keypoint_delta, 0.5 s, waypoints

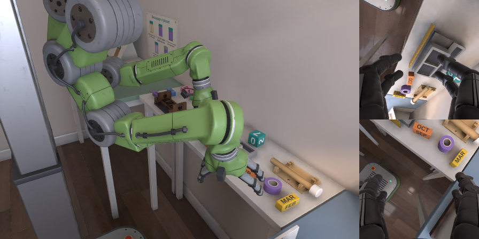R 131 459 508, 24 89 40, 92 -8 -38, 126, tips 18 -74 147, 18 74 147, -18 74 147, -18 -74 147. L 110 479 798, 22 97 -10, 57 -4 82, 63, tips 18 40 146, 18 -39 146, -18 -39 146, -18 39 146. Base. Camera 586, 0 49 87, 100 -1 0

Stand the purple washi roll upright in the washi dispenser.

R500500500500501499500500499 L523507452552475478492515548i500499500m500499500r500501500 B500500500
